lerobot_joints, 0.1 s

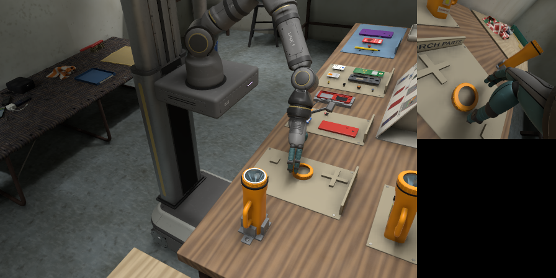R joints -25 47 -43 105 -13 26 85, 492 -173 832, 0 0 -100, 21 -98 0, 70, tips 13 -2 105, 20 80 106, 5 81 105. Torso joints 536. Camera 766 -883 1460, -51 63 -59, 81 58 -8
{"j1.pos": -25.0, "j2.pos": 47.1, "j3.pos": -42.8, "j4.pos": 104.7, "j5.pos": -12.5, "j6.pos": 25.8, "j7.pos": 84.6, "grip.pos": 87, "thumb_x.pos": 13.0, "thumb_y.pos": -2.3, "thumb_z.pos": 104.8, "index_x.pos": 19.8, "index_y.pos": 80.3, "index_z.pos": 105.5, "middle_x.pos": 5.1, "middle_y.pos": 81.2, "middle_z.pos": 105.5, "t1.pos": 535.7}

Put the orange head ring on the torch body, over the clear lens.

{"j1.pos": -25.0, "j2.pos": 47.4, "j3.pos": -42.4, "j4.pos": 104.7, "j5.pos": -12.4, "j6.pos": 25.7, "j7.pos": 84.6, "grip.pos": 87, "thumb_x.pos": 12.9, "thumb_y.pos": -1.8, "thumb_z.pos": 105.1, "index_x.pos": 19.8, "index_y.pos": 79.9, "index_z.pos": 105.5, "middle_x.pos": 5.1, "middle_y.pos": 81.0, "middle_z.pos": 105.5, "t1.pos": 535.7}
